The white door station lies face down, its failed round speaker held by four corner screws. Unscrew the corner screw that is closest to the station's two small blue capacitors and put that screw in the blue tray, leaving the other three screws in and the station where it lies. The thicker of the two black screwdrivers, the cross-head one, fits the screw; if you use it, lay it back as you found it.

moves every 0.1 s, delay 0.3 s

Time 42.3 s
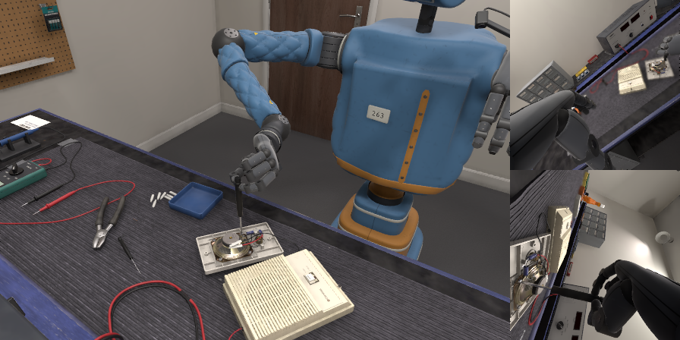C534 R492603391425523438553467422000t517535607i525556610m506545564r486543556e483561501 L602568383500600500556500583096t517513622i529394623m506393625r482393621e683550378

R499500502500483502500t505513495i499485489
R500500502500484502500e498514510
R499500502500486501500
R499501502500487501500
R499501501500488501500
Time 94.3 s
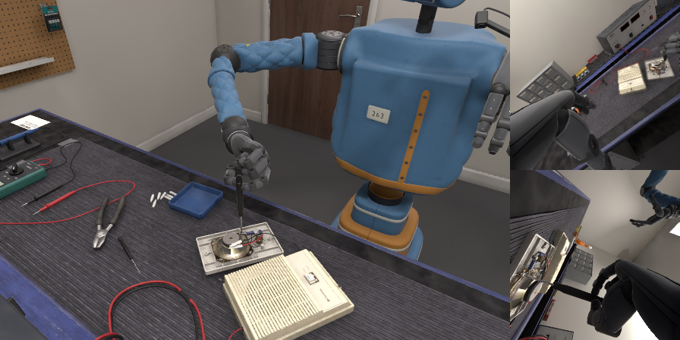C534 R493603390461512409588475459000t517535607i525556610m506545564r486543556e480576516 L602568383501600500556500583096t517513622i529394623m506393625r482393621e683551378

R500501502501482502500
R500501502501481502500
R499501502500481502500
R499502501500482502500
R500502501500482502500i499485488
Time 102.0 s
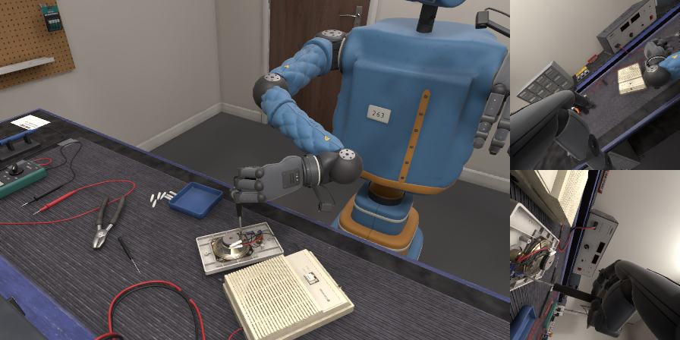C534 R491603391414525544450475417000t517534608i525555609m506545564r486543556e512580460 L602568382500600500556500583096t517513622i529394623m506393625r482393621e683550378

R500501503500482501500
R501501503499482501500
R501501503499482502500
R501501503500482502500
R501501503500482501500e482493523
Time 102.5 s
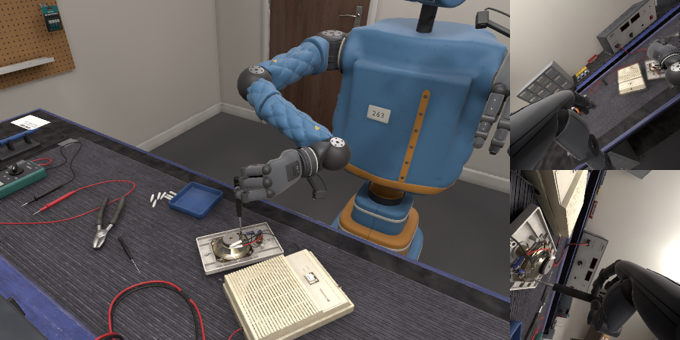C534 R491603391404523515479473406000t517534608i525555609m506545564r486543556e502578468 L602568382500600500556500583096t517513622i529394623m506393625r482393621e683550378

R500501503499482501500
R500501503499482501500i499485489
R501501503500482501500
R501501503500481502500
R501501503500481502500e487495527
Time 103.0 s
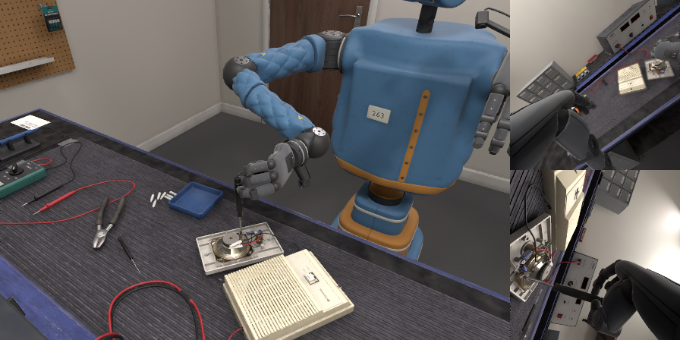C534 R491603390403520483511472405000t517535608i525556610m506545564r486543556e492575481 L602568382500600500556500583096t517513622i529394623m506393625r482393621e683550378

R500501503500482501500
R500501503499482501500
R501501503499481501500
R501501503500481501500
R500501503500481502500e494499523
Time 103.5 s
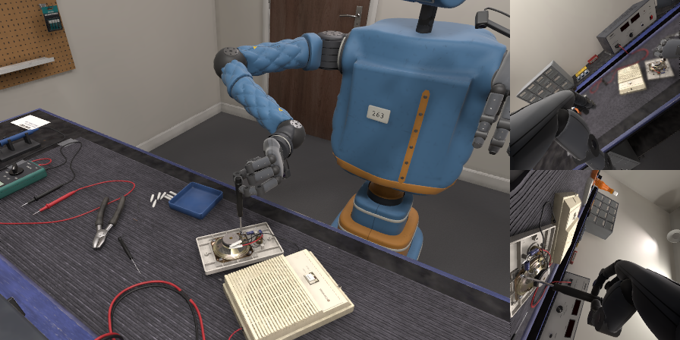C534 R492603390414517452543472414000t517535608i525556610m506545564r486543556e485573495 L602568383500600500556500583096t517513622i529394623m506393625r482393621e683551378

R500500503499481502500
R500500503499481501500
R500501503500482501500
R500501502500484501500
R500500502500486501500
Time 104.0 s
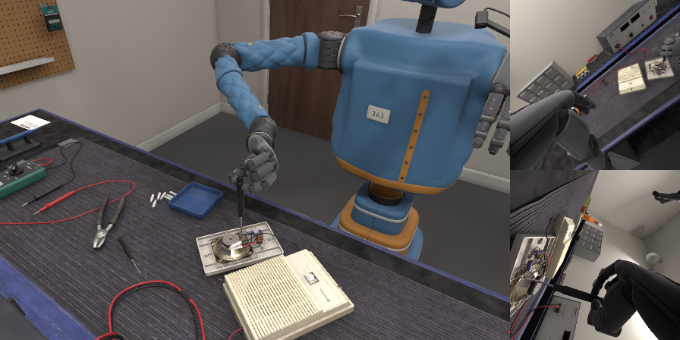C534 R493603390435513425570472434000t517535607i525556610m506545564r486543556e481573509 L602568383500600500556500583096t517513622i529394623m506393625r482393621e683551378

R499501502500488501500
R499501502500489501500e500502502
R500501502500489501500
R500501502500488501500
R501501502500485501500
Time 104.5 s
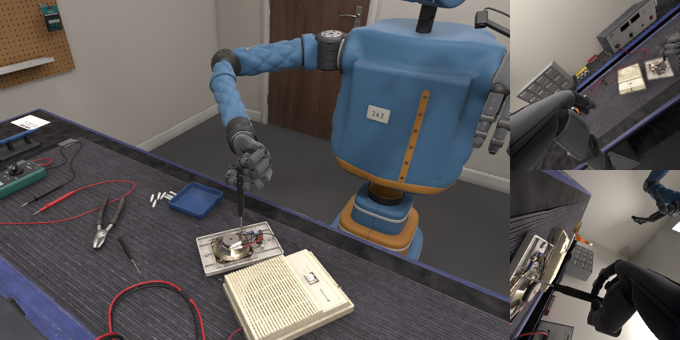C534 R493603390456511411585473455000t517535607i525556610m506545564r486543556e480579517 L602568383501600500556500583096t517513622i529394623m506393625r482393621e683551378

R501501502500483502500
R500501502500482502500
R500501502501481502500
R499501502501481502500
R499501502500482502500
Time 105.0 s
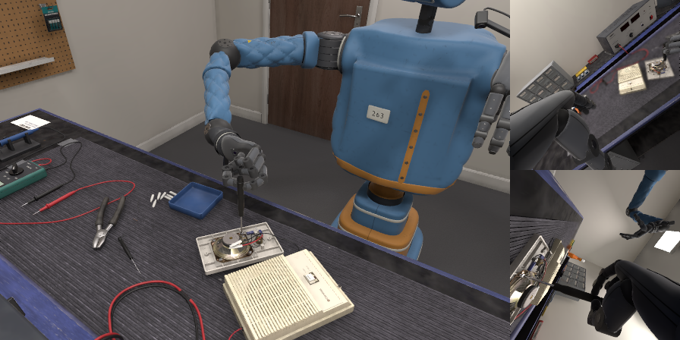C534 R494603390481509402595476479000t517535607i525556610m506545564r486543556e480571513 L602568383501600500556500583096t517513622i529394623m506393625r482393621e683551378

R500501501500482502500
R500501501500482502500
R499501502500482502500
R499501502500482502500
R501501501500488501500t504512495i499485487
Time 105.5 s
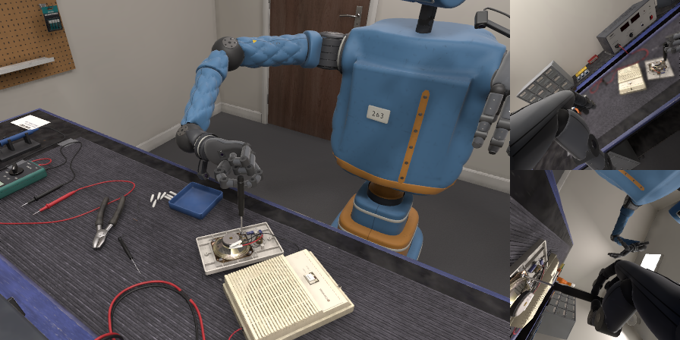C534 R494603391511509401597478509000t517535607i525556610m506545564r486543556e483567500 L602568383501600500556500583096t517513622i529394623m506393625r482393621e683551378

hold
hold
hold
R500499501
R500496500
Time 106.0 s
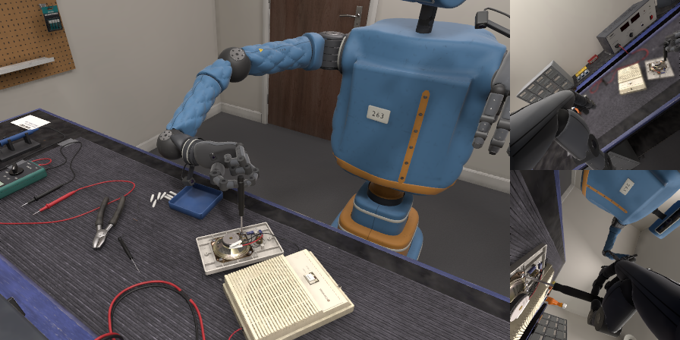C534 R494603391534509406593480532000t517535607i525556610m506545564r486543556e488571488 L602568383501600500556500583096t517513622i529394623m506393625r482393621e683551378

R501493501
R502492501500501500500
R501493501500506500500t504508497i499488490m500500499
R501496502500512499500t503504499i500492494
R502497503500516498500t502505498i499491493
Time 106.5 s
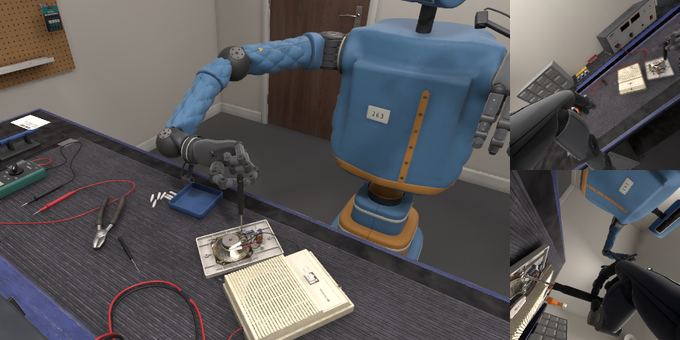C534 R494602391534509406593480532000t517535607i525556610m506545564r486543556e488570488 L602568382501600500556500583096t517513622i529394623m506393625r482393621e683551378

R502497502500519498500t502506498
R502496501500521498500t502508497i499490493
R503497501500522498500t502510497i499489493
R503497500500524498500t502511496i499488492
R502498500500525498500t503512495i499487491
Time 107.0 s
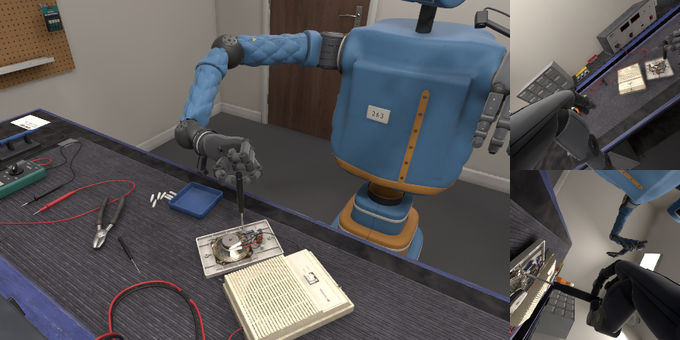C534 R494600390507509401597478505000t518534608i525555609m506545563r486543556e483566501 L602568383501600500556500583096t517513622i529394623m506393625r482393621e683550378

R502499502500520499500t503514494i499486490
R502499502500513499500
R501498501500510499500
R501498500500510499500t503509496i499489492
R502498501499510499500t502506498i499492495
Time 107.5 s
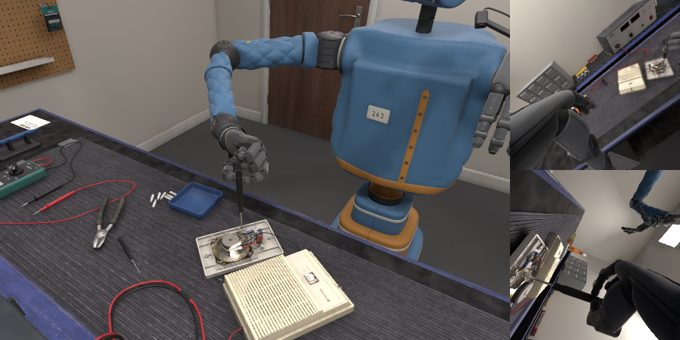C534 R493600391468510406591475466000t517534608i525555609m506545563r486543556e480573516 L602568383501600500556500583096t517513622i529394623m506393625r482393621e683551378

R503498501499510500500t502506497i499492494
R502498500500512500500t502506498i499492495
R502498499500514499500
R501499500500515499500t502507497i499492494
R501499500501516499500t502506498i499493495
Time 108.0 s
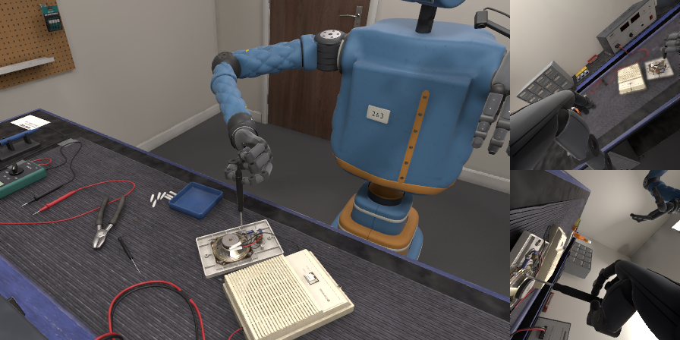C534 R493600391453510412583473452000t517534608i525555609m506545563r486543556e480582519 L602568383501600500556500583096t517513622i529394623m506393625r482393621e683551378

R501499499501522498500e504492472
R501499498500528497500t502508497i499491494
R502500498501531497500t502509496i499490493m500500501
R502501499501532497500t502511495i499489492e517505450
R501500499500531497500t502512495i499488492
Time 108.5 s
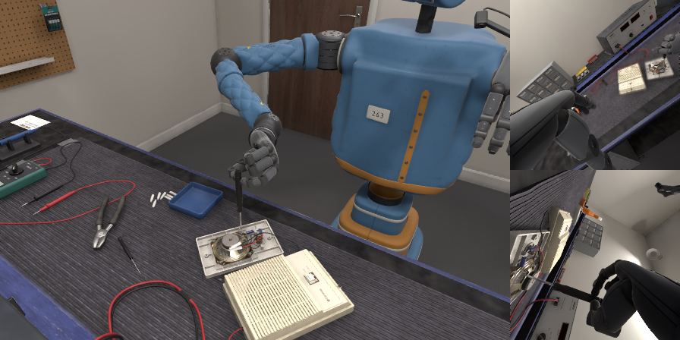C534 R492600390425513435559471425000t518534608i525555609m506545563r486543556e481577510 L602568383501600500556500583096t517513622i529394623m506393625r482393621e683550378

R501499499500530498500t503513494i499487490
R501500498500529498500t503514494i499486490e528507453
R500500498500528497500
R500499499500526497500
R500500499500524498500
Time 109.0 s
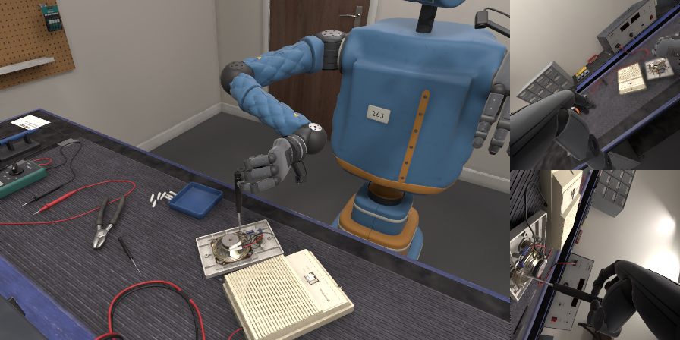C534 R491601391403518486508471405000t517534608i525555609m506545564r486543556e490580485 L602568383501600500556500583096t517513622i529394623m506393625r482393621e683550378

R500500499500522498500
R500500500500520498500
R499500500500517499500t503510495i499489492m500500499
R499499500500514499500t502506498i499493495
R499499501500509499500
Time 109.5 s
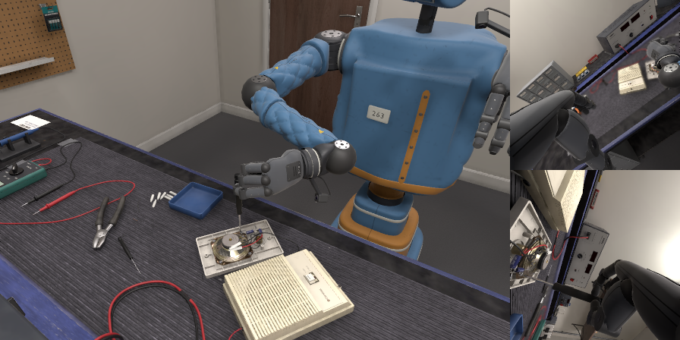C534 R491602392408522531463472411000t517534608i525555609m506545564r486543556e505583466 L602568382501600500556500583096t517513622i529394623m506393625r482393621e683550378

hold
hold
R500499501
hold
R501498501
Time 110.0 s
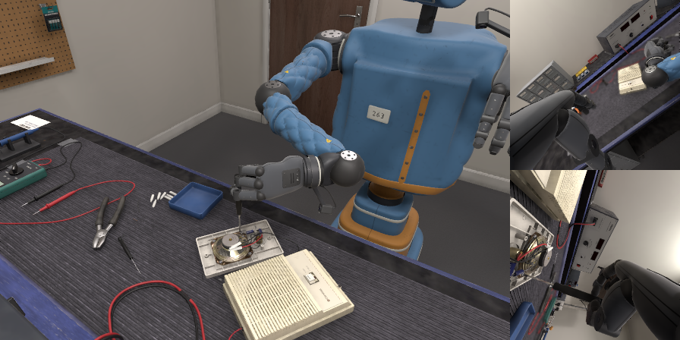C534 R491602392415523548447473419000t517534608i525555609m506545563r486543556e513584459 L602568382500600500556500583096t517513622i529394623m506393625r482393621e683550378

R502497501
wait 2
R500499502
R500500502
R500501502
R500501502
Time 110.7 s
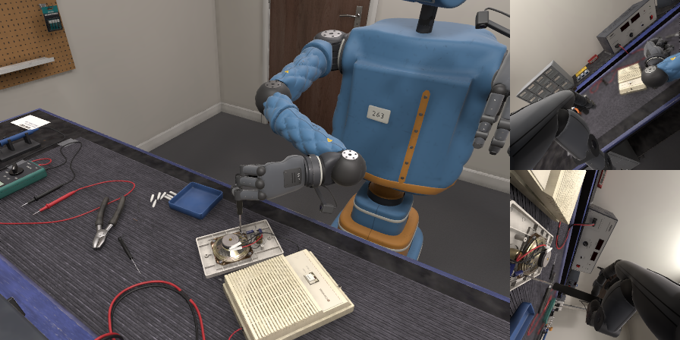C534 R492602392415523547448473419000t517534608i525555609m506545563r486543556e514584459 L602568382500600500556500583096t517513622i529394623m506393625r482393621e683550378

R501501502
R501502502
R500502502
R500502502t502508496i499491494
R500502502t502509496i499490494m500500501
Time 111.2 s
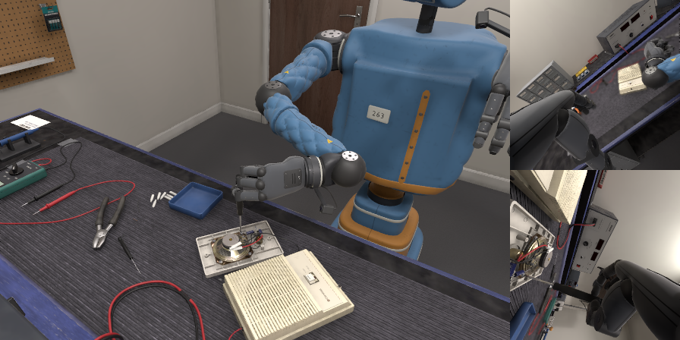C534 R492603392415523547448473419000t517534608i525555609m506545563r486543556e514585459 L602568382500600500556500583096t517513622i529394623m506393625r482393621e683550378

Rt503510495i499489493
Rt503512495i499488492
Rt504513494i499487491
Rt504514493i499486490
R499499501
R499497501
R500495501
R500495501
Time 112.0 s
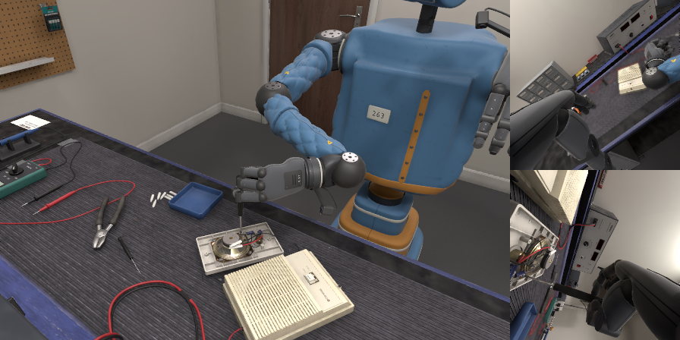C534 R492603392415523547448473419000t517534608i525555609m506545564r486543556e514585459 L602568382500600500556500583096t517513622i529394623m506393625r482393621e683550378

R500495501t503512494i499487491
R500495501t503508496i499491494m500500499
Rt503506497i500493495
hold
hold
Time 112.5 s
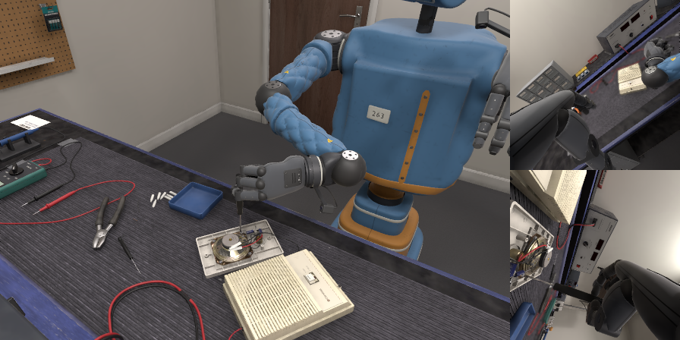C534 R492602392415523547448473419000t517534608i525555609m506545564r486543556e514584459 L602568382500600500556500583096t517513622i529394623m506393625r482393621e683550378

R500499501
R500500501
R500501501
R500501501
R500501502
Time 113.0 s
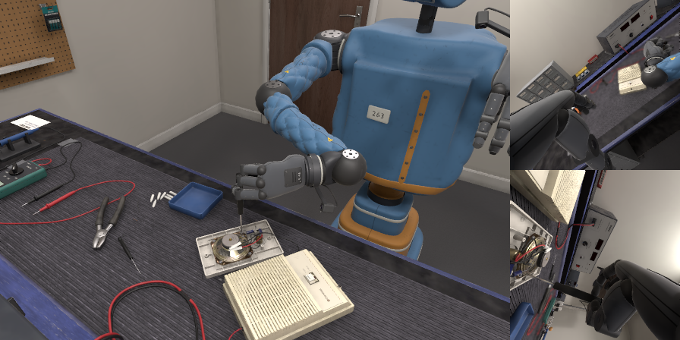C534 R492601391415523547448473419000t517534608i525555609m506545563r486543556e514584459 L602568382500600500556500583096t517513622i529394623m506393625r482393621e683550378

R501501502
R501501502
R500501502
R500502502
R500503502t502508497i499492495
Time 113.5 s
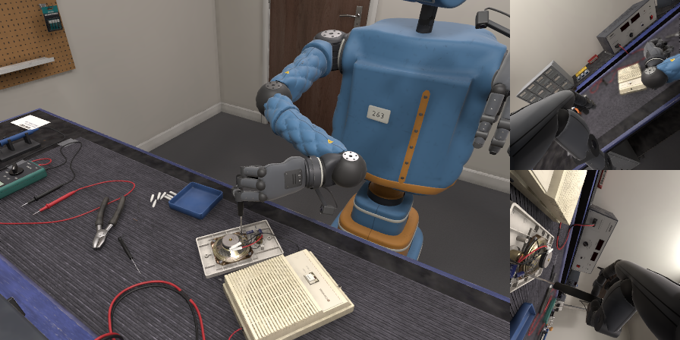C534 R492602391415523547448473419000t517534608i525555609m506545563r486543556e514585459 L602568382500600500556500583096t517513622i529394623m506393625r482393621e683550378

R500502502t502509496i499490494m500500501
Rt503511495i499489493
Rt503512495i499488492
Rt504513494i499487491
Rt504514494i499486491
R500499501
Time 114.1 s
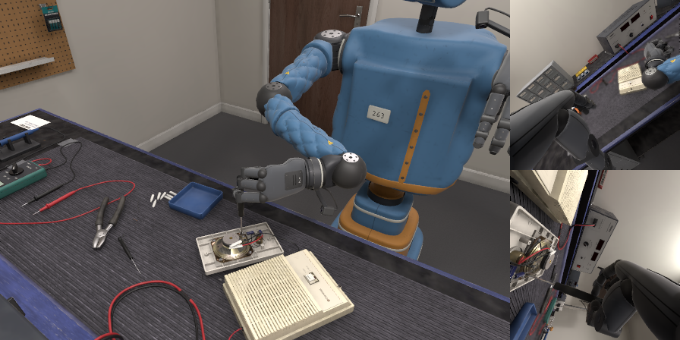C534 R492603392415523547448473419000t517534608i525555609m506545564r486543556e514585459 L602568382500600500556500583096t517513622i529394623m506393625r482393621e683550378

R500497501
R499495501
R499495501e501495498
R499495502t503512494i499488491
R500495503t503508496i499491494m500500499
Rt503506497i500493495
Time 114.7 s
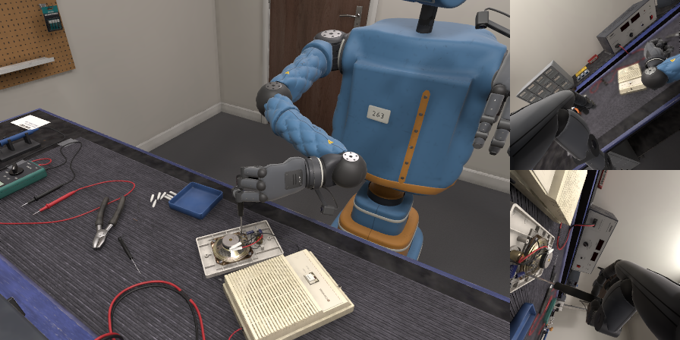C534 R492602391415523547448473419000t517534608i525555609m506545564r486543556e514585459 L602568382500600500556500583096t517513622i529394623m506393625r482393621e683550378

hold
hold
R499499502
hold
R500500502
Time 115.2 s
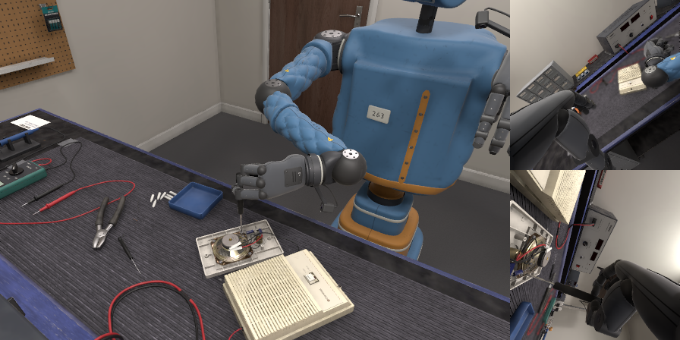C534 R492601392415523547448473419000t517534608i525555609m506545563r486543556e513583459 L602568382500600500556500583096t517513622i529394623m506393625r482393621e683550378

R500501502
R500501502
R500501502
R500501502
R500502502
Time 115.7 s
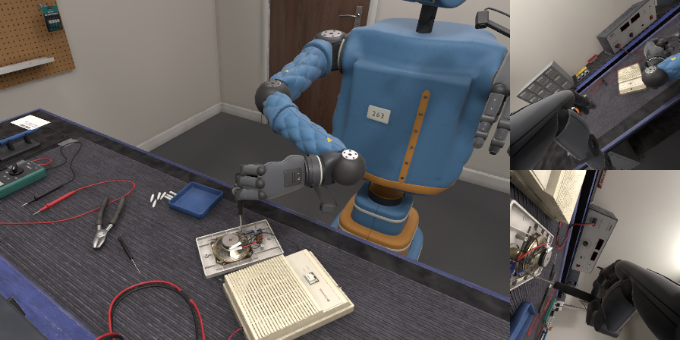C534 R492602392415523547448473419000t517534608i525555609m506545563r486543556e513584459 L602568382500600500556500583096t517513622i529394623m506393625r482393621e683550378

R500502502
R500502502t502508497i499492495
Rt502509496i499490494m500500501
Rt503511495i499489493
R500501501t503512494i499488492
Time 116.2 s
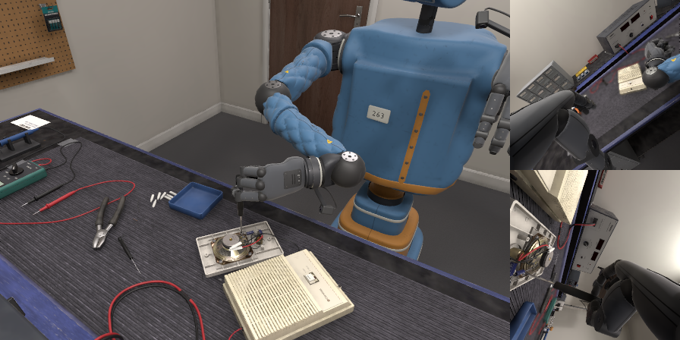C534 R492603392415523547448473419000t517534608i525555609m506545563r486543556e513584459 L602568382500600500556500583096t517513622i529394623m506393625r482393621e683550378

Rt503513494i499487491
Rt504514494
R500499501
R500497501t504514493
R500495501
R500495501
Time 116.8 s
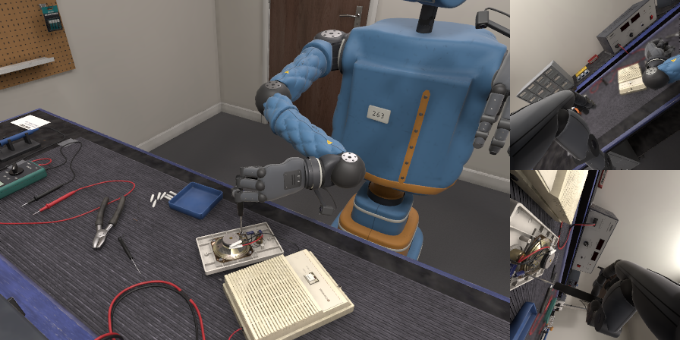C534 R492603392415523547448473419000t517534608i525555609m506545564r486543556e513585459 L602568382500600500556500583096t517513622i529394623m506393625r482393621e683550378

R500495502t503512494i499488492
Rt503508497i499491495m500500499e501503500
Rt503506497i500493495
R499499502
R499498502
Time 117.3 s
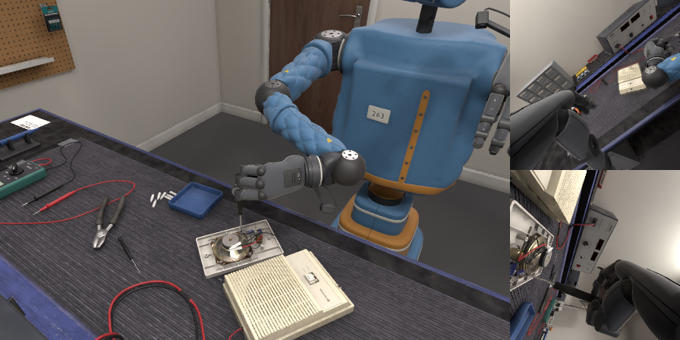C534 R492602392415523547448473419000t517534608i525555609m506545564r486543556e513584459 L602568382500600500556500583096t517513622i529394623m506393625r482393621e683550378

hold
hold
R500499503e502509500
Re502514502
R499500503
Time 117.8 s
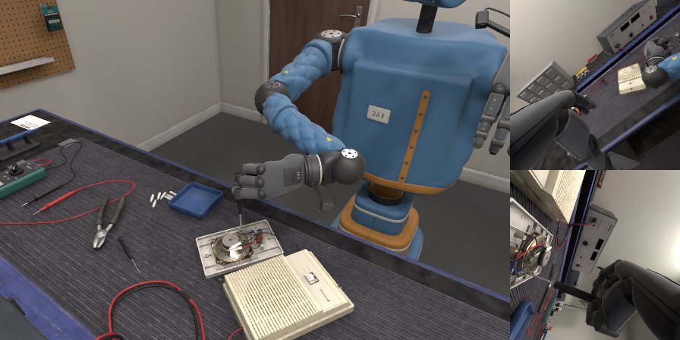C534 R492601392415523547448473419000t517534608i525555609m506545563r486543556e513584459 L602568382500600500556500583096t517513622i529394623m506393625r482393621e683550378

hold
R500499502
R501500502
R500501502
R500501502
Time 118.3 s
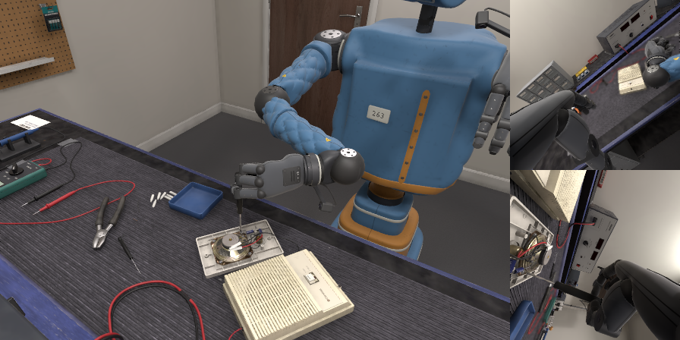C534 R491602393415523547448473419000t517534608i525555609m506545563r486543556e513588460 L602568382500600500556500583096t517513622i529394623m506393625r482393621e683550378

R500501502
R501501502
R500502502
R500502502
Rt502508497i499492495
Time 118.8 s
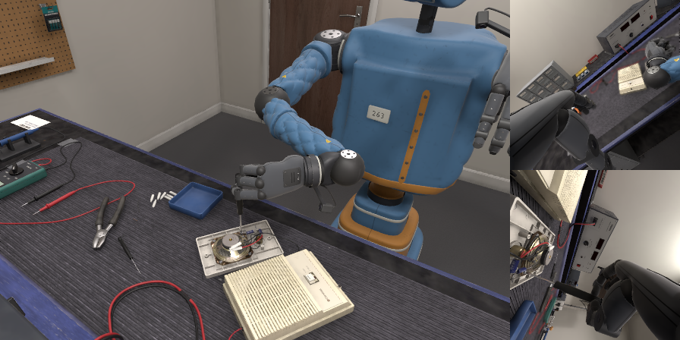C534 R492602393415523547448473419000t517534608i525555609m506545563r486543556e513588460 L602568382500600500556500583096t517513622i529394623m506393625r482393621e683550378

Rt502509496i499490494m500500501
Rt502511495i499489493
Rt503512494i499488492
Rt503513494i499487491
Rt504514494i499486491
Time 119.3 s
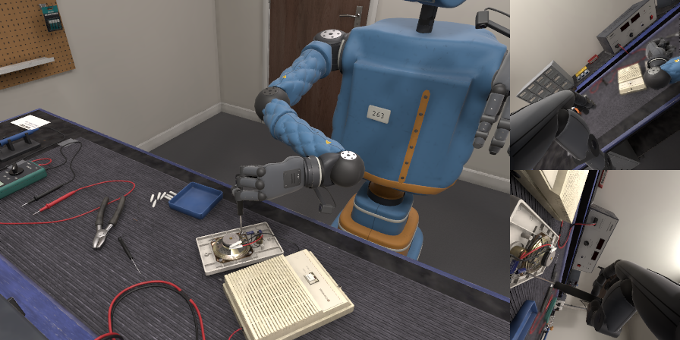C534 R492603393415523547448473419000t517534608i525555609m506545563r486543556e513589460 L602568382500600500556500583096t517513622i529394623m506393625r482393621e683550378

hold
hold
hold
R500500502500498500500
R500500502500495500500
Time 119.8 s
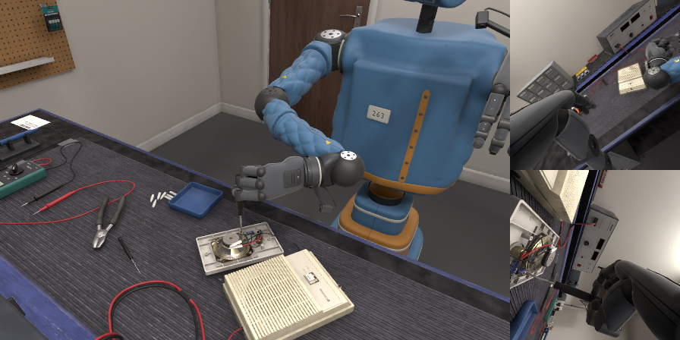C534 R492603393415523547448473419000t517534608i525555609m506545564r486543556e513589460 L602568382500600500556500583096t517513622i529394623m506393625r482393621e683550378

R500500502500492501500
R500500502500489501500
R500501503500485501500
R500500503499483501500
R500500503499482501500
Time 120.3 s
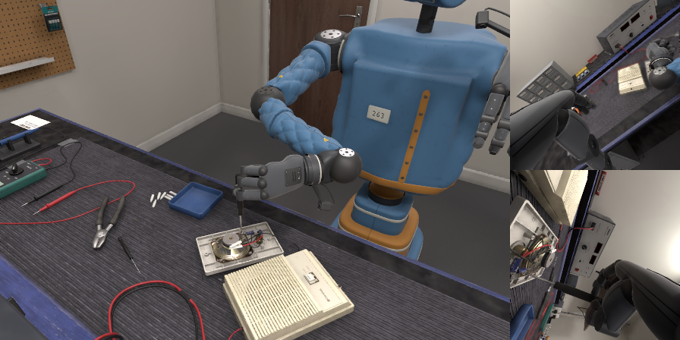C534 R492603393411522539456472415000t517534608i525555609m506545564r486543556e510589463 L602568382500600500556500583096t517513622i529394623m506393625r482393621e683550378

R500500503500482501500
R499500503500482502500
R499500503499482502500e480495525
R500500503500482501500
R500500503500482501500
